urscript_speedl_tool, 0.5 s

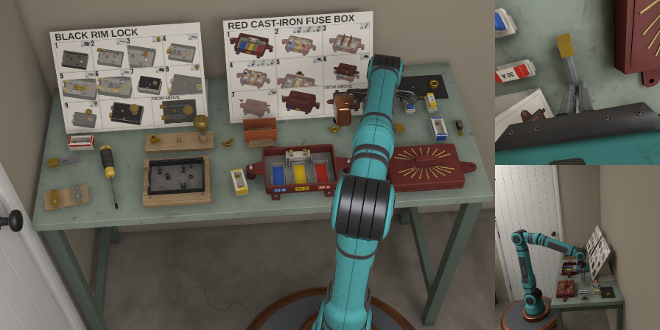R 309 1493 1304, 0 100 0, 6 0 -100, 7. Camera 1521, -3 78 62, 100 4 0

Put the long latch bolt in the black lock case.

speedl(in_tool([-0.001, 0.000, -0.019, 0.00, 0.00, 0.00]), a=5)
rq_move(255)
